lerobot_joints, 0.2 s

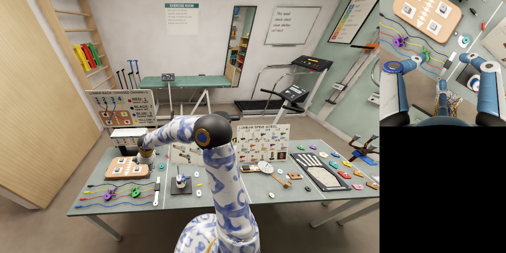R joints -8 31 36 104 -35 32 157, 505 319 242, 30 23 -93, -3 -97 -25, 74, tips 0 -45 146, 39 23 146, -39 23 146. Torso joints 574. Base. Camera 25 138 852, 78 -11 -61, -15 -99 0
{"j1.pos": -7.5, "j2.pos": 31.5, "j3.pos": 36.1, "j4.pos": 103.9, "j5.pos": -35.1, "j6.pos": 31.5, "j7.pos": 156.9, "grip.pos": 52, "thumb_x.pos": 0.0, "thumb_y.pos": -44.7, "thumb_z.pos": 146.4, "index_x.pos": 39.0, "index_y.pos": 22.6, "index_z.pos": 146.5, "middle_x.pos": -38.7, "middle_y.pos": 22.8, "middle_z.pos": 146.3, "t1.pos": 574.4, "forward.pos": 0.0, "left.pos": 0.0, "turn_left.pos": 0.0}

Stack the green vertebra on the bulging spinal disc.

{"j1.pos": -7.5, "j2.pos": 31.5, "j3.pos": 36.2, "j4.pos": 103.8, "j5.pos": -35.1, "j6.pos": 31.5, "j7.pos": 156.8, "grip.pos": 52, "thumb_x.pos": 0.0, "thumb_y.pos": -44.9, "thumb_z.pos": 146.5, "index_x.pos": 38.8, "index_y.pos": 22.1, "index_z.pos": 146.5, "middle_x.pos": -38.9, "middle_y.pos": 23.0, "middle_z.pos": 146.3, "t1.pos": 574.4, "forward.pos": 14.7, "left.pos": 48.0, "turn_left.pos": 0.1}
